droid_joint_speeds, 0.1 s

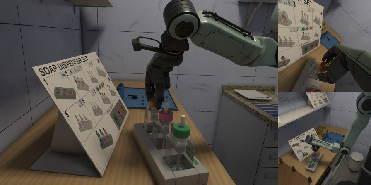R joints -44 8 99 -39 -112 88, 468 203 147, -2 0 -100, 52 -85 -1, 47, tips 19 24 149, 31 90 150, 8 90 150, -13 49 73. Torso joints 795. Base. Camera 295 766 341, 36 -89 -28, -92 -39 4

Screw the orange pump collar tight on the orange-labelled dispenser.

[0.04, -0.28, 0.34, 0.05, 0.53, -0.80, 0.58, 0.000, 0.000, 0.000, 0.000, 0.000, 0.000, 0.000, 0.000, 0.000, 0.000, 0.000, 0.000, 0.000, 0.000, 0.000, 0.00]
